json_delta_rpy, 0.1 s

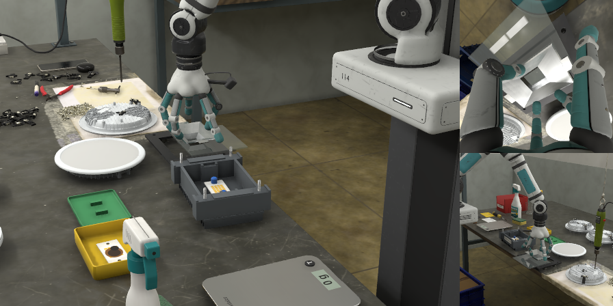R 383 -356 61, 0 0 -100, 100 -7 0, 72, tips 0 -44 146, 99 -32 140, 25 36 146, -25 36 146, -99 -32 140. Camera 1080 1187 716, -42 -82 -39, -89 46 0

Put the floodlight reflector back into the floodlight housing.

{"arm": {"grip": 0.36, "middle": {"middle_x": 0.9, "middle_y": -0.5, "middle_z": 0.2}, "little": {"little_x": 1.7, "little_y": 1.2, "little_z": 1.2}}}
